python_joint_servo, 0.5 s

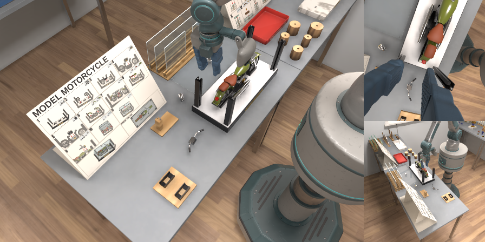R joints -18 29 114 -6 45 -73, 471 125 1006, -11 -12 -99, -99 -9 12, 34. Torso joints 267. Base. Camera 132 699 1706, 36 -42 -83, -78 -62 -2
arm.servo_j([-0.318, 0.508, 1.989, -0.110, 0.782, -1.266])
arm.gripper.move(0.034)
torso.move(0.267)
base.move(0.000, 0.000, 0.000)

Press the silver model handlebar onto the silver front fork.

arm.servo_j([-0.588, 0.729, 1.823, -0.182, 0.823, -0.995])
